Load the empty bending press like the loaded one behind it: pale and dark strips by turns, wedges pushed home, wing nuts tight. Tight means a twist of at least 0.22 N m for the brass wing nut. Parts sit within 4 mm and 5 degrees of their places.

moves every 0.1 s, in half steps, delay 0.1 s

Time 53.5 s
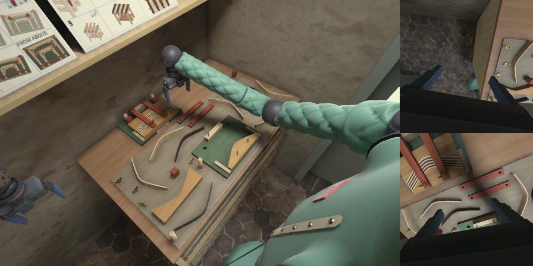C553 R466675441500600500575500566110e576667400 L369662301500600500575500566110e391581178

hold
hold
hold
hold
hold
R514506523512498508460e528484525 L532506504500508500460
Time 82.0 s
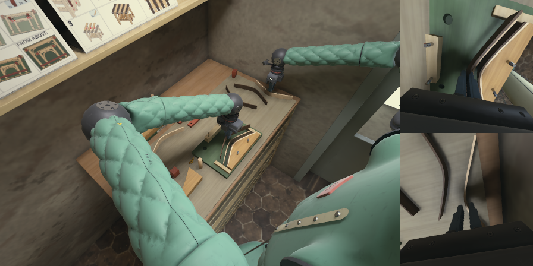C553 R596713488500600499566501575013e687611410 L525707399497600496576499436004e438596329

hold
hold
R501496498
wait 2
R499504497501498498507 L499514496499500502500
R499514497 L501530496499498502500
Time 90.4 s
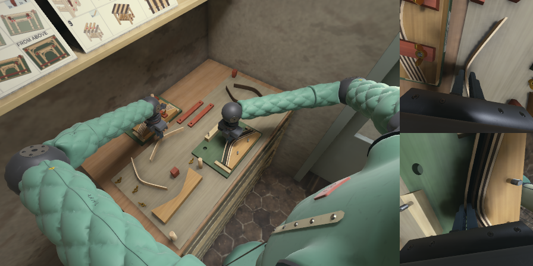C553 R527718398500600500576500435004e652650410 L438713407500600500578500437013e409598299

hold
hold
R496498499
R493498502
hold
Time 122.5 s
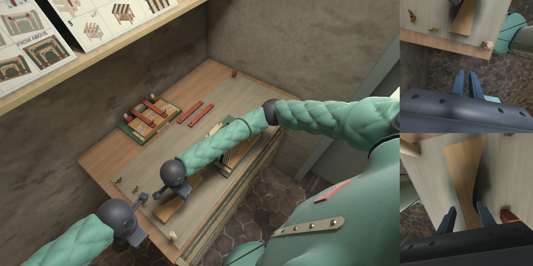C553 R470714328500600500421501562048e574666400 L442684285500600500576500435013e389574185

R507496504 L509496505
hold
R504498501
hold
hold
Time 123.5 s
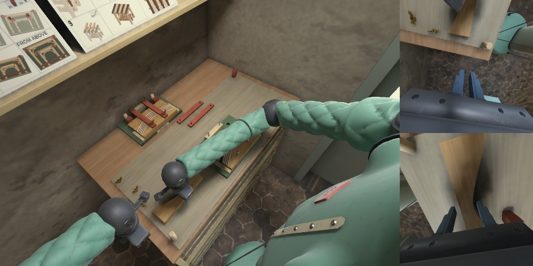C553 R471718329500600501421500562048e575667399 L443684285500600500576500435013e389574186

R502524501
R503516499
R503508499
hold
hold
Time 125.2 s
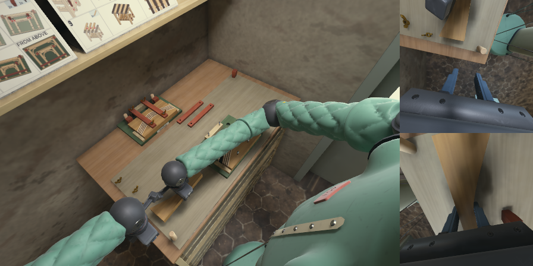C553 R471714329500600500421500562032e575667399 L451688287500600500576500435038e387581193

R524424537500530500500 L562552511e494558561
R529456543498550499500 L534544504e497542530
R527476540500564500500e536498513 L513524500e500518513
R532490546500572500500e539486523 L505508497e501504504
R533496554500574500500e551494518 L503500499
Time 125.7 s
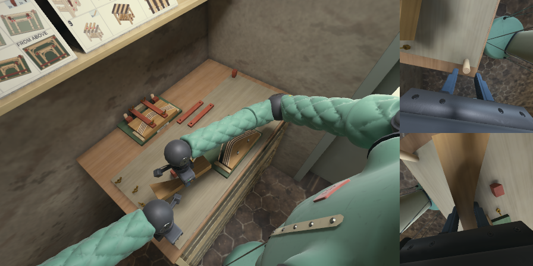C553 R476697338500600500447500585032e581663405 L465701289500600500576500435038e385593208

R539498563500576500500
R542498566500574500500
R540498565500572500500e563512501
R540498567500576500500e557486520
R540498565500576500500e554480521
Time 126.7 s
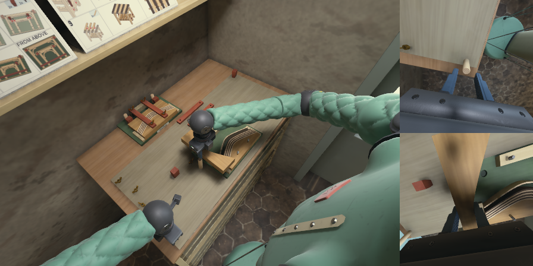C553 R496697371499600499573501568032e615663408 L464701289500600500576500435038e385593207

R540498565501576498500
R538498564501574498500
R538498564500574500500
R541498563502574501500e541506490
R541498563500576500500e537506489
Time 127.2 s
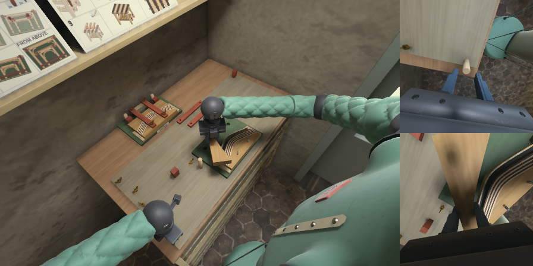C553 R506697388500600499600500505032e629666404 L465701289500600500576500435038e385593207

R538498560500576500500e532502491
R532502550500568500500e527484506
R530512545498562499500e527482508
R522526536495544503500e524496497
R514544521494520505500e519510485
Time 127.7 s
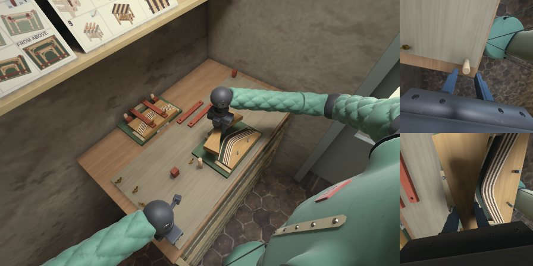C553 R515699403499600499582500443032e640665403 L465701289500600500576500435038e385593207

R510542509494504505500e511512487
R505524504e500508494
R503506499e494504498
R501500498e492504500
Re489504501
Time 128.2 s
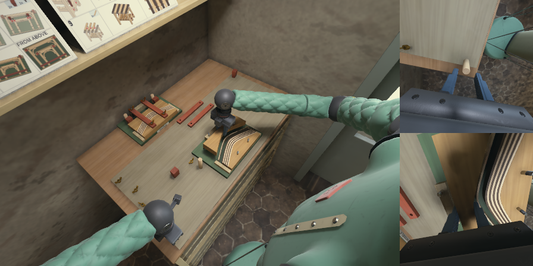C553 R517708406496600495577500436032e645666401 L465701289500600500576500435038e385593207

R501496498
hold
hold
R503496499500502500500
R501496498 L501500498
hold
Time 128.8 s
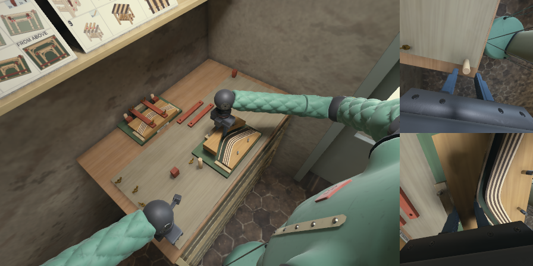C553 R517708406496600495577500436032e645666401 L465701289500600500576500435038e385593207

hold
hold
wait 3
R503512499 L503508499502500501500
R503526499 L503518499
R503524499497500501500 L503528499
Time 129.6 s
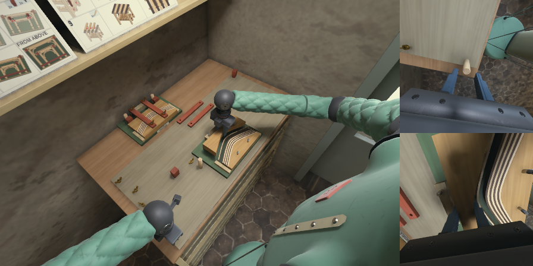C553 R517709406496600495576500435032e645667400 L464702289500600500576500435038e385594207

R503512499 L503532499e504530508
R508510494500500500500 L503532499e507540498
R514510490 L503528497e506534495
R515510492 L503520497
R511510497 L503508499
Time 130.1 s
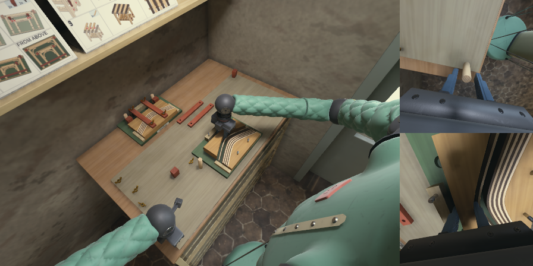C553 R518715405496600495576500435032e646668398 L464710289500600500576500435038e386601206

R507510498506500495500
R503510497509500492500
R501506496
R503502497503500499500
L503498499
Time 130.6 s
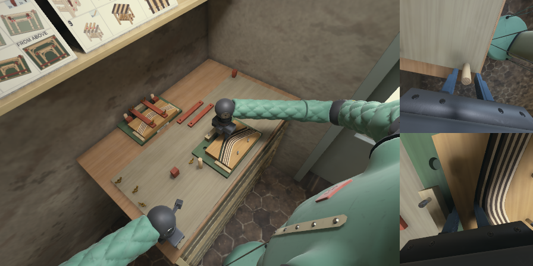C553 R520718405500600499576499435032e646669398 L465712289500600500576500435038e387602207

R503498499
hold
hold
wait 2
R501498498500500500510 L501498498500498500462
R503498499500500500508
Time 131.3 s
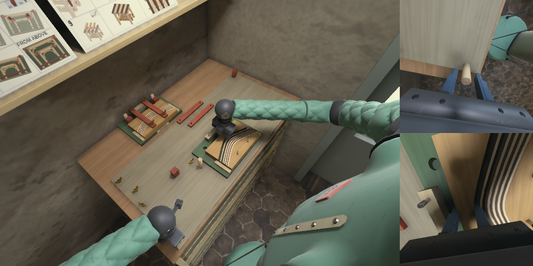C553 R520718405500600499576500435032e646669398 L465712289500600500576500435038e387602207

R503498499 L503498499500500500500
hold
hold
hold
R502496501
R502482501497498497500
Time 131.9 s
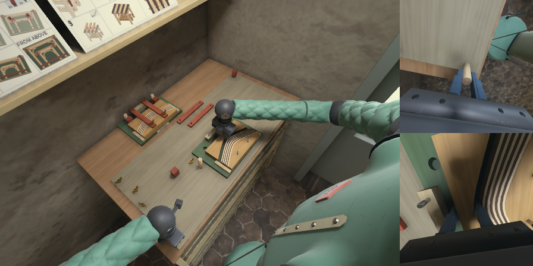C553 R520718405500600499576500435040e646669398 L465712289500600500577500436018e387602207

R502470501493498489500
R501474498485500481500e452494520
R501482498479500474500e442484532
R503488497479500474500e444474537
R506490495482500478500e455468536 L501492498
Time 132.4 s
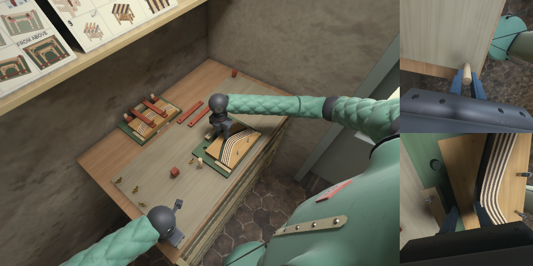C553 R520714405515598487575481437040e639667402 L465712289500600500577500436018e387602207

R511494491490500486500e477472526 L503466499
R519494487e497478518 L506434502
R522496484e507482513 L515406519
R519498487e505484512 L524400543
R510498495e498490508 L536426578
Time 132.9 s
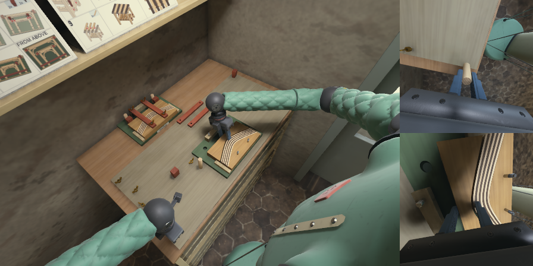C553 R523713402523596481573471439040e637659408 L466697292500600501577500436018e386597206

Re492498504 L547464605
R501494503501500503500e496492507 L553486619
R499486502504500508500e503484511 L556492622
R497472501512500514500e513480511 L555494618
R497460501518500522500 L556494616
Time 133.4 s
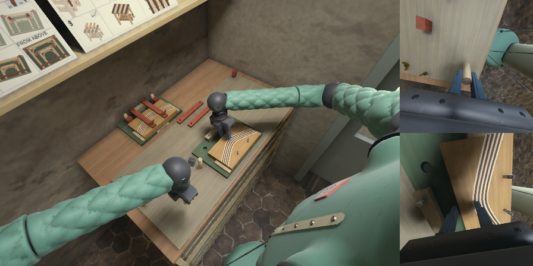C553 R523712402519597483574475438040e638656411 L478690320500600500577500436018e386595240

R496452511523498528500 L556494616
R500454527523494528500 L554494615e541510628
R505468563513478519500 L553494619e546504626
R514488597504462508500 L549494616
R519496619501454503500 L549496618
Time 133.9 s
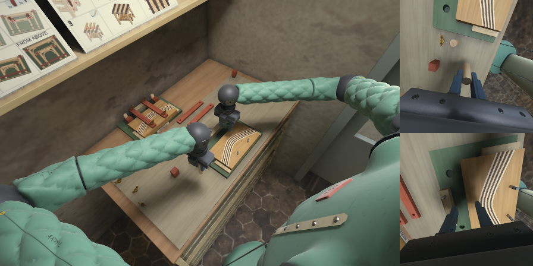C553 R524702412500600500583500445040e649648412 L493689352500600500577500436018e396598276

R521498620500452500500e507474513 L549496618
R523496620500452500500 L551494617
R522494616500454500500 L553492613e566508596
R524492619502454501500 L553492613e574510597
R521494620502454501500 L551490617e579510594
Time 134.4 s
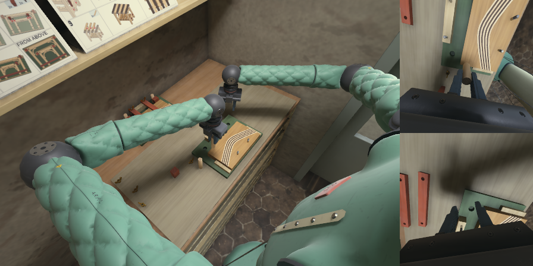C553 R530703445500600499599500485040e653639416 L508688384500600500577500436018e412600303

R522496618503454499500 L549494616e580512586
R522494618502454501500 L549494616e587516584
R523494620502452501500 L551494617e595516584
R523494620502452501500 L550502614e602518582
R522494618502454501500 L543532597
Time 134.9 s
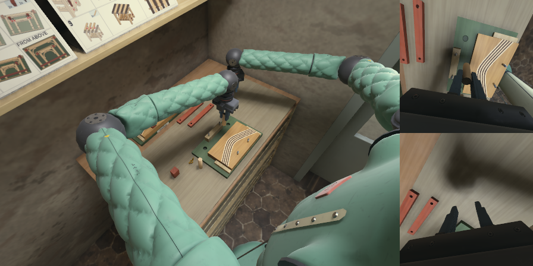C553 R536702477500600499596501527040e650632420 L522687415500600499577500436018e434602325

R522494618503454499500 L534562578
R520494615503454499500 L518572543
R520492617502454501500 L505566512
R520494617502454501500 L497542497e527532508
R520494615503454499500 L497518495e520516509
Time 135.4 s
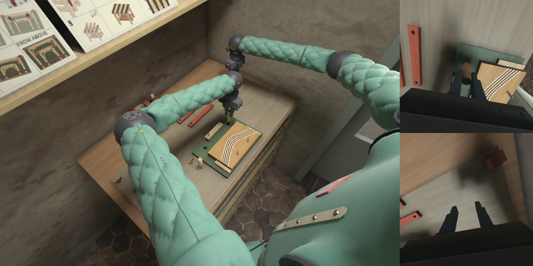C553 R543702510499600499577501564040e639629425 L529703430500600500577500436018e451612334

R520494615503452499500 L499502497500500500500
R520498609503452499500
R516514576503468499500
R509526538503486499500
R505522512
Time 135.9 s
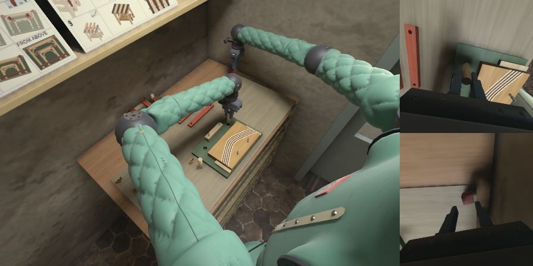C553 R548705537500600499549501587040e617625430 L528704430500600500577500436018e451612335

R501510498
R502502494502500501500
R500498494
hold
hold
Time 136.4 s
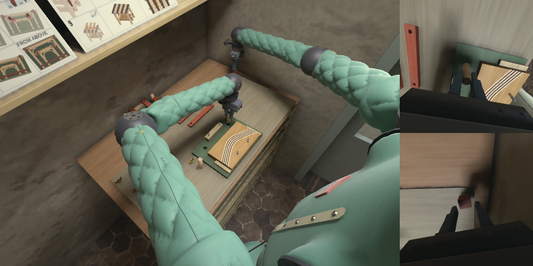C553 R548707538500600500548500588040e613626429 L528704430500600500577500436018e451612335

hold
hold
L499496496
L497494495
hold
L499496496
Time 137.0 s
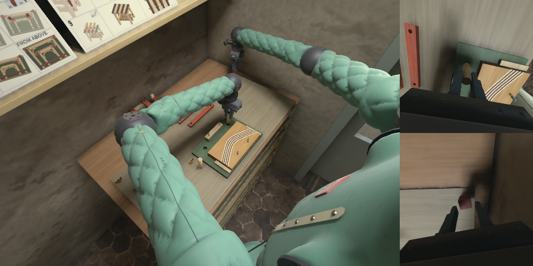C553 R548708538500600500548500588040e613626429 L528704430500600500577500436018e451612335

hold
hold
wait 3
L501504496
L504512495498500499500
L504516495
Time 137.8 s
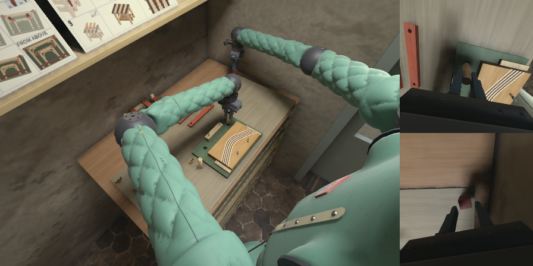C553 R548708538500600500548500588040e613626429 L528705430500600500577500436018e451613335

L501518496
L499520497
L499520496
L501518496
L501510498
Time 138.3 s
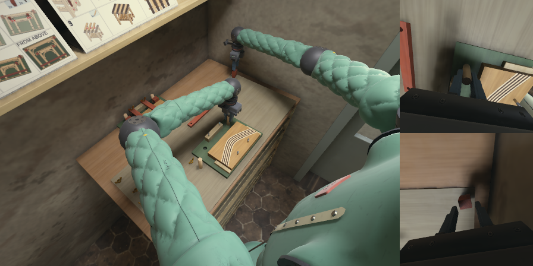C553 R548708538500600500548500588040e613626429 L528711429500600499577499436018e453616334

R502494494 L501506498
hold
hold
hold
L501506496500500500521
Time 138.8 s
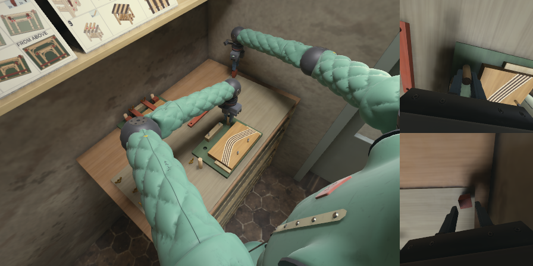C553 R548707538500600500548500588040e612626429 L528711429500600499577499436018e453617335

hold
hold
hold
L499480496
L499458496e509484511
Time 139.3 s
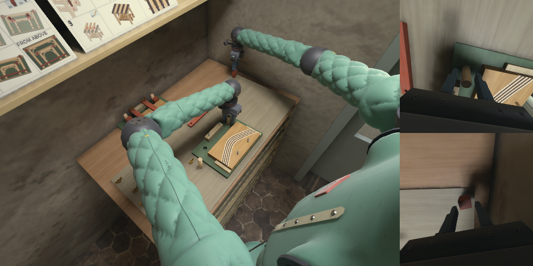C553 R548708538500600500548500588040e613626429 L529713430500600499577499436039e454618335

L497442491
L489438482502500501500
L475452454
L456470421e435484459
L440484397e420490441
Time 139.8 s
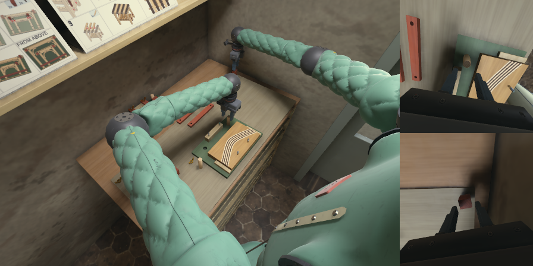C553 R548708538500600500548500588040e613626429 L525700423500600500577500436039e446610332

L436488390e417492432
L435490385500500500500e420492429
L439490388
L439490388
L439490388e432494418
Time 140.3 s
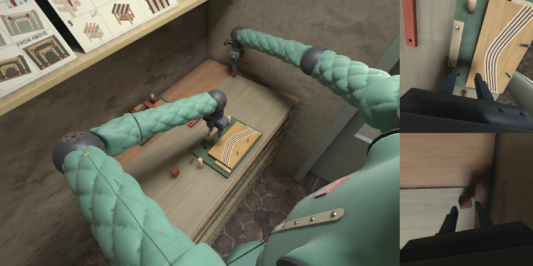C553 R548707538500600500548500588040e613626429 L508697395500600501577501436039e422605313

L437492388e433488414
L436490390e439488414
L447502408e454498427
L465520437
L485528468
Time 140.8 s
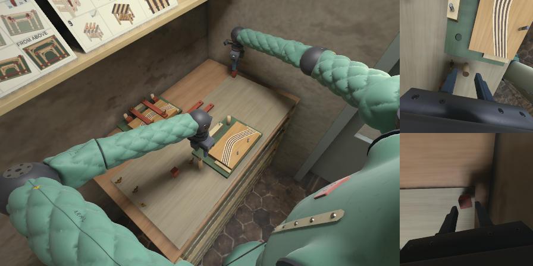C553 R548707538500600500548500588040e613626429 L492697369500600501577500436039e404602289

L496520486
L499508497
hold
hold
hold
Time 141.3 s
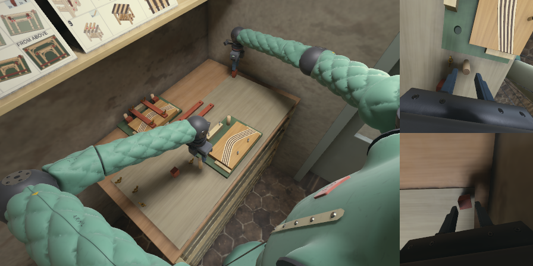C553 R548708538500600500548500588040e612626429 L491701367500600500577500436039e402604286

hold
L499506496
L499518496
L501528496
L501534496
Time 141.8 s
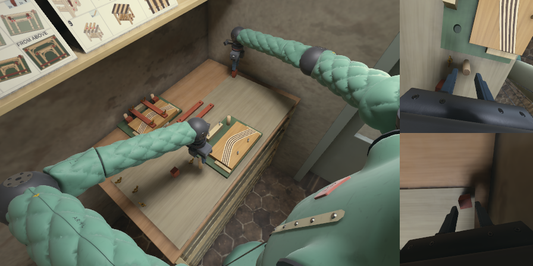C553 R548707538500600500548500588040e612626429 L490704366500600500577500436039e402605286

L501534496
L499528497
L501518496
L501508496
L499502497
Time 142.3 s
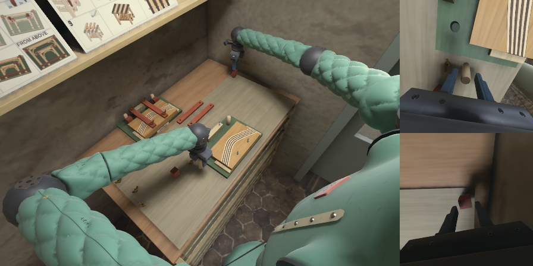C553 R548707538500600500548500588040e612626429 L491711366500600500577500436039e404611286

hold
hold
hold
L501498496500500500460
hold
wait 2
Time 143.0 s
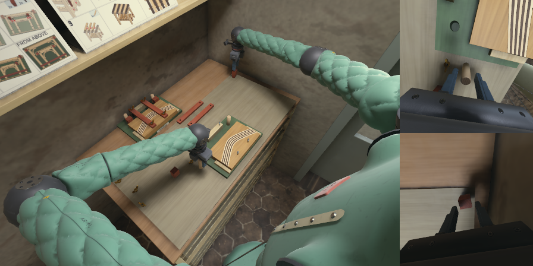C553 R548708538500600500548500588040e612626429 L491712366500600500577500436029e404611286

hold
hold
L500480500e500490506
L501452503e499474510
L505432525e505466525
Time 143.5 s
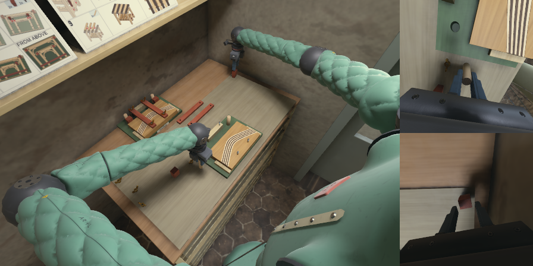C553 R548707538500600500548500588040e612626429 L491709367500600500577500436018e404610286

L514428557e517468545
L521442588e535480568
L525472606e552498581
L522508591e550518568
L513536552e539532544
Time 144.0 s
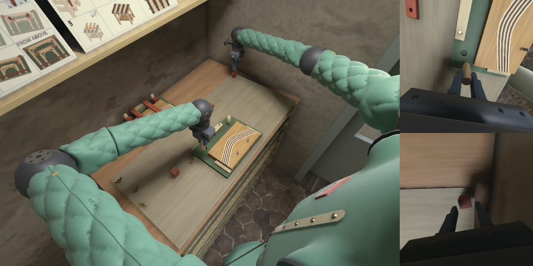C553 R548708538500600500548500588040e612626429 L495697387500600499577499436018e410603298

L505542518503502499500e523534520
L500524500
L499508496
hold
hold
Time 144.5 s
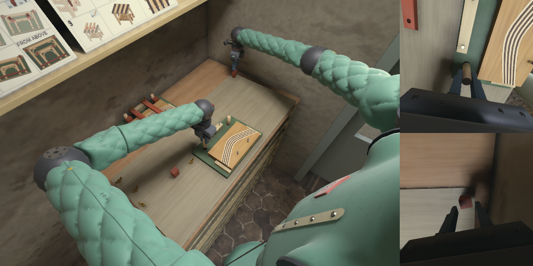C553 R548707537500600500548500588040e613626429 L496704391501600500576500435018e414607303

hold
hold
hold
hold
hold
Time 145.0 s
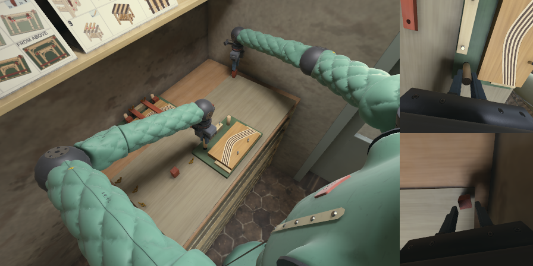C553 R548708538500600500548500588040e612626429 L496704392501600500576499435018e414608303

hold
hold
hold
L499504496500498500500
L499512496
L499516496
